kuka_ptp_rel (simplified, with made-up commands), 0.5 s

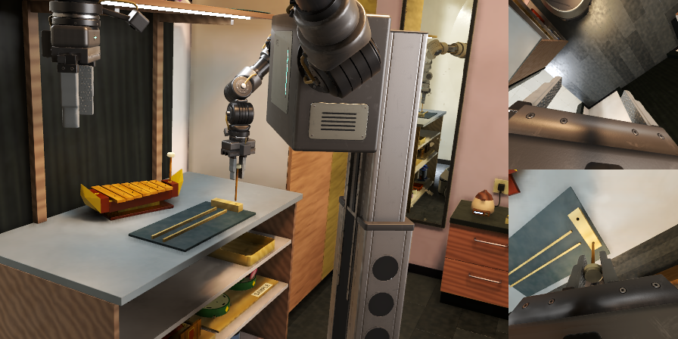R joints 69 104 -115 128 -49 -22 -20, 162 -536 132, 1 0 -100, -82 -57 0, 25. L joints -39 138 44 102 -75 34 139, 496 393 467, 0 0 -100, 0 100 0, 110. Torso joints 777. Base. Camera 350 1194 588, -14 -96 -24, -99 13 5

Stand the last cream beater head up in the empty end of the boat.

R: PTP_REL {A1 2.53, A2 0.85, A3 4.47, A4 -2.00, A5 -6.02, A6 4.31, A7 -0.01}
R: GRIP(0.0)
L: PTP_REL {A1 -0.01, A2 -0.17, A3 -0.01, A4 0.20, A5 0.06, A6 -0.15, A7 0.08}
SET_torso({t1 1.0})
